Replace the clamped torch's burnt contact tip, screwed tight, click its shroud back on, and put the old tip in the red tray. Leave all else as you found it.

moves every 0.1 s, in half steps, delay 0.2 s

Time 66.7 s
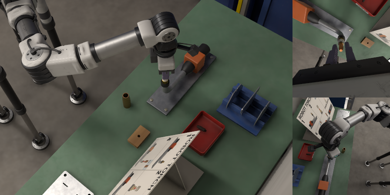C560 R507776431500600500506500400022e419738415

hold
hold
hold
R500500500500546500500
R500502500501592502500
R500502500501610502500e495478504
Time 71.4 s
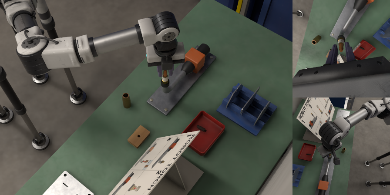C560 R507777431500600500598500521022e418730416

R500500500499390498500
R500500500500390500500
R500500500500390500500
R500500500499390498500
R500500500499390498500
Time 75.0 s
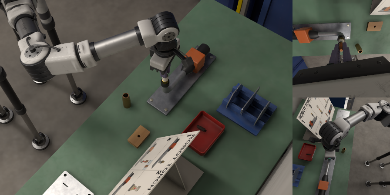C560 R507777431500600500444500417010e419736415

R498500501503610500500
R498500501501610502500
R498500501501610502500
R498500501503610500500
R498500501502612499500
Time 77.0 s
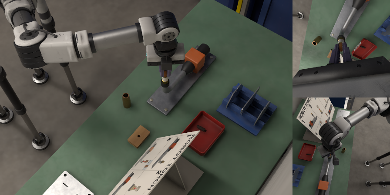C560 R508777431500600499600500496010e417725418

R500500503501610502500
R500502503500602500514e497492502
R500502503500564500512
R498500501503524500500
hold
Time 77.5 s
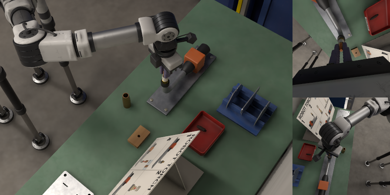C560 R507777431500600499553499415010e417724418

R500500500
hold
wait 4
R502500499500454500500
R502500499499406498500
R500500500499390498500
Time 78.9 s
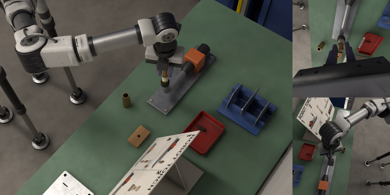C560 R507777431500600500600500491022e417729416

R499500498500390500500
R500500500500390500500
R501500502499390498500
R500500500499390498500
R500500500500390500500
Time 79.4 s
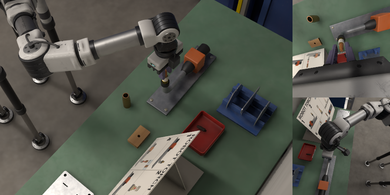C560 R507777431500600500559500581022e418734415

R500500500500390500500
R500500500499390498500
R500500500499390498500e497496500
R500500500500390500500
R499500498500390500500
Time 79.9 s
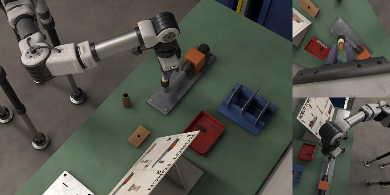C560 R508777431500600500460500591022e419737415

R500500500500390500500
R500500500500390500500e500502500
R500500500500390500500e497484502
R500500500499390498500
R500500500499390498500
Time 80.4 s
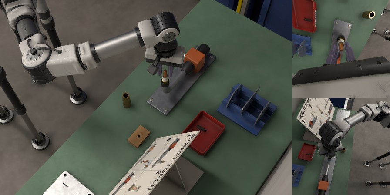C560 R508777431500600500401500511022e419738415

R500502500500390500500
R500500500500390500500e503504500
R500500500500390500500e497486502
R500500500499390498500
R500498500499398498500
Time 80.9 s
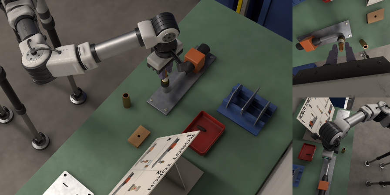C560 R507777431500600500440500420022e419738415

R500500500500436500500
hold
R500500500500496500500
R500500500500500500478
hold
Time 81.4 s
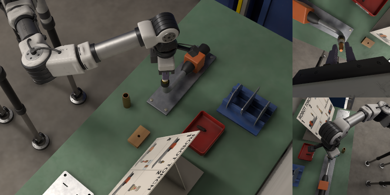C560 R507777431500600500506500400022e419738415

hold
hold
hold
hold
hold
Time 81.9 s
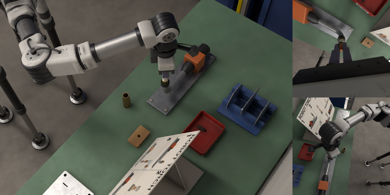C560 R507777431500600500506500400010e419738415

hold
R500500500500546500500
R498500501500592500500
R497500500501608502500
R497500500501610502500
R498500501501610502500
R498500501503610500500
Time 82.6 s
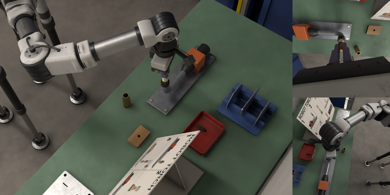C560 R508777431500600500453500412010e419736415

R498500501503610500500
R498502501503610500500
R498502501503610500500e497478505
R498502501501610502500
R497502500501610502500
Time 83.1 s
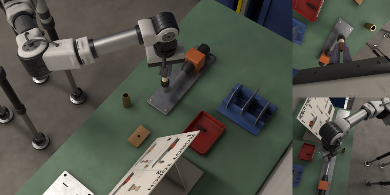C560 R508777431500600500400500496010e418731416

R497502500500612500500
R497502500500612500500
R498502501501612502500e501496502
R500502500501610502500
R500502500501612502500e500492503
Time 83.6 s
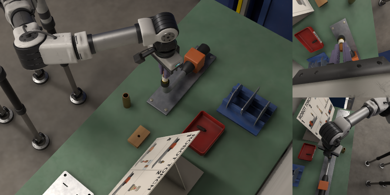C560 R507777431500600500446500584010e417725418

R500500500501612502500e502506499
R500500500500612500500
R502502499500612500500e500492503
R500500500501610502500e503508498
R500502500501612502500
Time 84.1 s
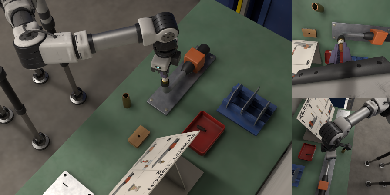C560 R507777431500600500545500589010e417725418

R502502499500612500500e498498501
R499502498500612500500e499510496
R499502498500612500500
R499502498501610502500e498494501
R499500498501612502500e500508497
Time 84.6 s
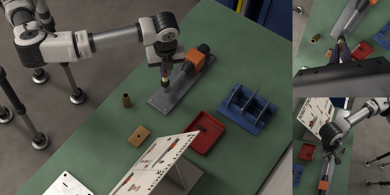C560 R508777432500600500600500506010e417725418

R498500501500612500500
R498500501500604500500
R500500500501566502500
hold
R501500502500504500500
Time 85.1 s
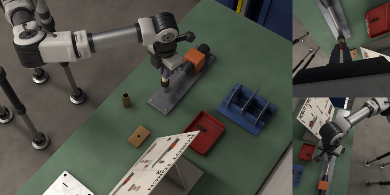C560 R507777431500600500558500418010e417724418

hold
hold
R500500500500500500520
hold
hold
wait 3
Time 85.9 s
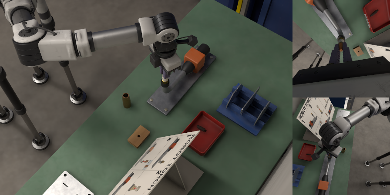C560 R507777431500600500549500413016e417723419

hold
hold
R500470500
R494444499500496500505
R468460498500474500500
R438498490500452500510
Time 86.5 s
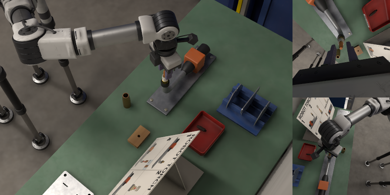C560 R507773431500600500550500413030e417722419

R424528484500446500500e426524464
R420546487500450500515
R423556490500454500500
R426560490501454502504
R433566489501454502500
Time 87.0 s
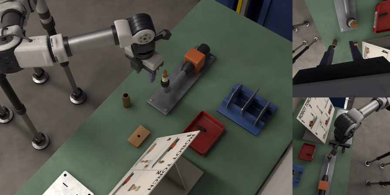C560 R490777428500600499581499441045e401724413

R443572492500454500500
R459570494500458500500
R478560497500468500500
R490536500500482500500
hold
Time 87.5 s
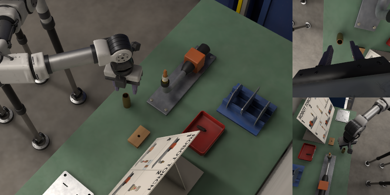C560 R475795426500600500598500479049e385734408

hold
hold
R502520499
R500542500
R500552500
R500552500
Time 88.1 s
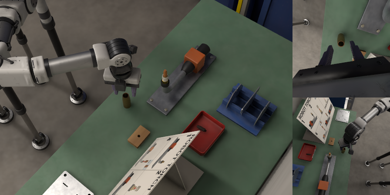C560 R474800426500600500599500484049e384738407

R500552500
R500548500
R500528500
hold
hold
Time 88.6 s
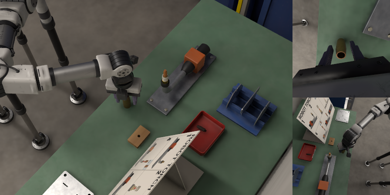C560 R474814425500600500599500483049e385744406

R500500500500500500460
R500500500500500500460
R500500500500500500460
hold
R500500500500500500460
R500500500500500500472
hold
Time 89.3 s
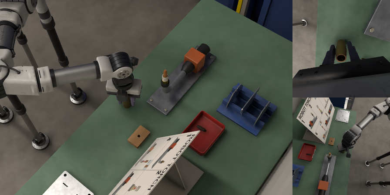C560 R474815425500600499599500484028e385745406

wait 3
R500486500e497502500
R500468500
R502440499
R504418499
R513404500
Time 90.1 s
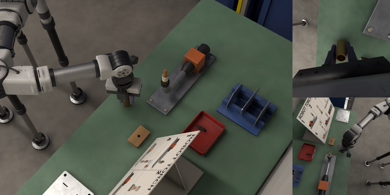C560 R474812426500600500599500484027e385744406

R522398503
R535398505
R546404507
R560414508
R573422511
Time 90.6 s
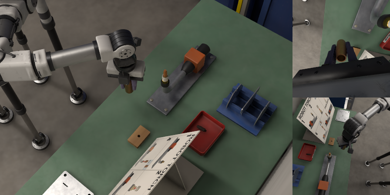C560 R479786426500600500599500483027e389732409

R582432514
R587444513
R578468512
R564490510
R537500504
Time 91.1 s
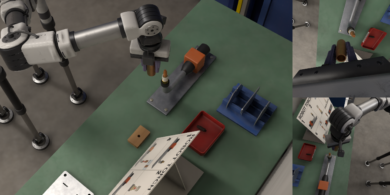C560 R499766430500600500599500484027e410723416

hold
hold
R500500500
R500504500
R500516500
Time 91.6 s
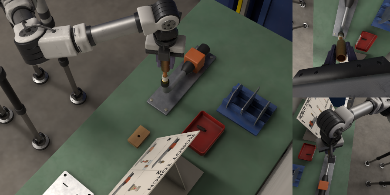C560 R508764431500600500599500484027e418723419

R500530500
R500538500
R498540501
R498540501
R498542501e500526490
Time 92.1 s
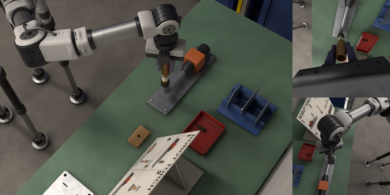C560 R508770431500600500599500483027e418725418

R500542500
R501538502
R500530500
R500524500
R500514500
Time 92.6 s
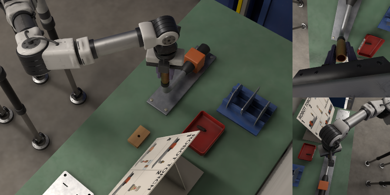C560 R508781431500600500599500483027e417731416

hold
hold
R500504500
R500496500
hold
hold
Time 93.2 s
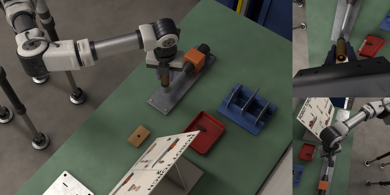C560 R508783431500600500599500483027e417732416

R500496500500500500528
hold
hold
hold
hold
hold
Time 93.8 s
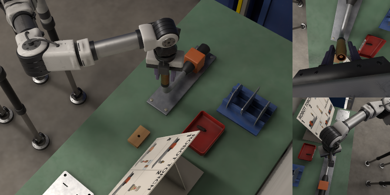C560 R508783431500600500599500483046e417731416

R500488500
R500464500
R500438500
R502420499
R495414504500500500505
